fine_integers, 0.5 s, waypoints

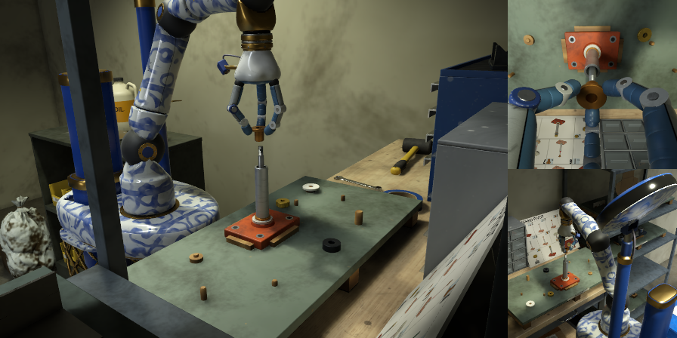R 452 -8 288, 0 0 -100, 52 86 0, 28, tips 0 -23 146, 19 10 146, -19 11 146. Base. Camera 966 -675 477, -59 74 -31, 79 61 -3
45154,-764,28755,8397,30246,-38,2809,0,-2305,14600,1892,1014,14584,-1879,1070,14555,0,0,0

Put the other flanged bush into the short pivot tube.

45312,-641,26955,8390,30313,-14,1371,0,-1098,14094,392,314,13884,-579,170,13955,0,0,0
